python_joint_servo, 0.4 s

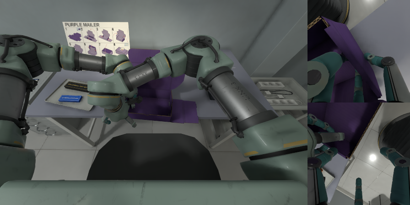R joints 94 -10 -98 107 -135 102 93, 362 143 832, 25 4 -97, -96 11 -24, 115, tips 0 -65 147, 57 33 147, -57 33 147. L joints 98 28 -115 103 -112 81 135, 481 128 778, 0 0 -100, 9 100 0, 25, tips 0 23 147, 19 -11 147, -14 -9 148. Torso joints 263. Base. Head 0 53. Camera 100 2 1290, 60 0 -80, 0 -100 0
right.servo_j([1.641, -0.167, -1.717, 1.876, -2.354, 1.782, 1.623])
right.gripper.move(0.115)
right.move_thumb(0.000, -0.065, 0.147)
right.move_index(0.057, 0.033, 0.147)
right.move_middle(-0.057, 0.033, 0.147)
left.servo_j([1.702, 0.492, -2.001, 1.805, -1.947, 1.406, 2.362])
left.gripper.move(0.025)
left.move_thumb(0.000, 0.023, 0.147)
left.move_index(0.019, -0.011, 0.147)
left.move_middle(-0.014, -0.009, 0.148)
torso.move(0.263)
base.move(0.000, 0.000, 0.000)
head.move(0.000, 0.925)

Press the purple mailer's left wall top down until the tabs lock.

right.gripper.move(0.114)
right.move_middle(-0.056, 0.032, 0.147)
left.servo_j([1.709, 0.496, -1.999, 1.807, -1.944, 1.411, 2.357])
left.gripper.move(0.007)
left.move_thumb(0.000, 0.021, 0.146)
left.move_index(0.019, -0.011, 0.146)
left.move_middle(-0.003, -0.002, 0.146)
